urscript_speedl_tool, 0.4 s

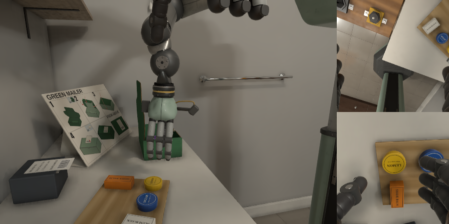R -24 225 550, -6 100 -1, -7 -2 -100, 67, tips 0 -43 145, 23 42 147, 0 42 146, -23 42 147. L 22 -52 249, 0 100 -5, -50 4 87, 126, tips 0 76 145, 23 -74 147, 0 -74 147, -23 -74 147. Base. Camera 355, 0 22 98, 100 2 0

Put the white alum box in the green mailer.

speedl(in_tool([-0.042, 0.259, 0.045, 0.03, 0.12, 0.26]), a=5) # right
rq_move(119) # right
set_thumb([0.000, 0.000, 0.000]) # right
set_index([0.000, 0.000, 0.000]) # right
set_middle([0.000, 0.000, 0.000]) # right
set_ring([0.000, 0.000, 0.000]) # right
speedl(in_tool([0.000, 0.000, 0.000, 0.00, 0.00, 0.00]), a=5) # left
rq_move(0) # left
set_thumb([0.000, 0.000, 0.000]) # left
set_index([0.000, 0.000, 0.000]) # left
set_middle([0.000, 0.000, 0.000]) # left
set_ring([0.000, 0.000, 0.000]) # left
set_base([0.000, 0.000, 0.000])
